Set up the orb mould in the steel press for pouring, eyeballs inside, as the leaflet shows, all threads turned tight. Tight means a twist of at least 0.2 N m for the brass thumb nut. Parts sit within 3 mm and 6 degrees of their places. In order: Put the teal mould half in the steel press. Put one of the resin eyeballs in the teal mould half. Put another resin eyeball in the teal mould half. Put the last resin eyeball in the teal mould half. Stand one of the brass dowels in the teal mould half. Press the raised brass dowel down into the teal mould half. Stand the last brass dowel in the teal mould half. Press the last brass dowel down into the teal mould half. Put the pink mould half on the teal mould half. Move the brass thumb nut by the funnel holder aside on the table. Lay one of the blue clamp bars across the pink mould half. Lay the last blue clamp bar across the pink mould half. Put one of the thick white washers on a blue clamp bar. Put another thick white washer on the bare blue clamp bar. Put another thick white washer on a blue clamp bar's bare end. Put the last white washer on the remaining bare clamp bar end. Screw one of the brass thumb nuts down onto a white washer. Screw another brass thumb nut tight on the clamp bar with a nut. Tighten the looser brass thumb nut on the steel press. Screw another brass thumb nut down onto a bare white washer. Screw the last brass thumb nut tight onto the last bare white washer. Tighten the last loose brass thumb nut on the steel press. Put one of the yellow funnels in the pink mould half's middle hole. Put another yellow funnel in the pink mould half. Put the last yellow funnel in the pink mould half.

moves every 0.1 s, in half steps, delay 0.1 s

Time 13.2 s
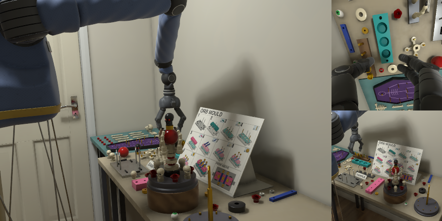C509 R503596698499600499402499479065t500455677i515542678m485542678e507447605

R496542512502476498500e498556512
R495524503500488498500e499530506
R498508500e500514502
hold
hold
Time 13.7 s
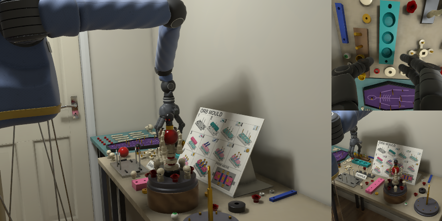C509 R503604700500600500407500463068t500454677i515544678m485544678e506458609

R498496500500500500500
R498498500
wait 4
R496496501
hold
hold
hold
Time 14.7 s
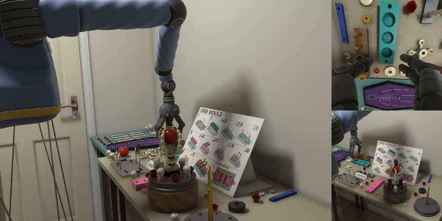C509 R503604700500600500407500463068t500454677i515544678m485544678e506458609

R498504500
R498514500
R496530499
R496540499
R496544499500498500500
R498538500e505562497
